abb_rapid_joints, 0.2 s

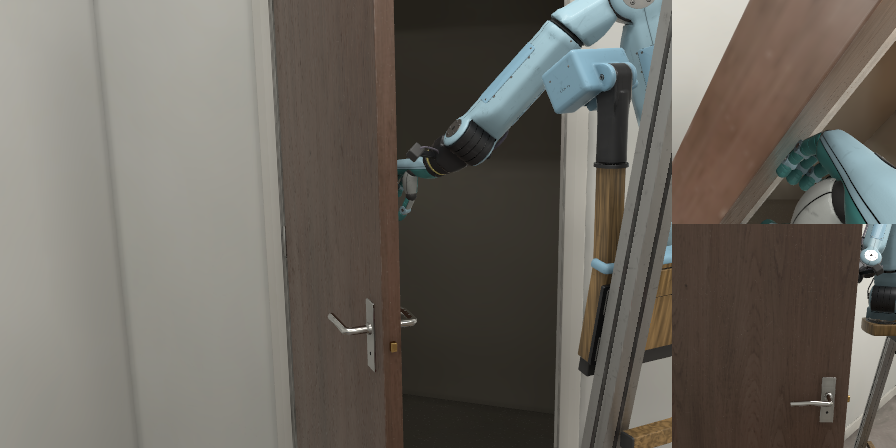R joints -59 9 -3 129 71 -33 -39, 573 342 1266, 34 21 -92, 90 22 38, 44, tips 15 17 124, 21 76 125, 4 76 125, -12 77 122, -27 79 109. Torso joints 790. Camera -830 1043 1576, 90 -37 -21, -39 -92 -4
MoveAbsJ [-59.2,8.6,-2.8,129.4,70.6,-32.8,-39.4], vmax, fine, tool0;
g_MoveTo 44.0;
Set_thumb [14.7,17.1,124.4];
Set_index [20.6,76.0,125.0];
Set_middle [4.3,76.2,125.0];
Set_ring [-12.4,76.8,121.7];
Set_little [-27.5,78.8,109.4];
Set_torso [790.0];

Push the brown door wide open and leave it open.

MoveAbsJ [-63.2,16.8,-2.9,120.4,72.4,-34.0,-39.8], vmax, fine, tool0;
g_MoveTo 44.4;
Set_thumb [14.7,17.0,124.4];
Set_index [20.9,76.3,125.2];
Set_middle [4.3,76.9,124.8];
Set_ring [-12.4,76.7,121.7];
Set_little [-27.5,78.9,109.4];
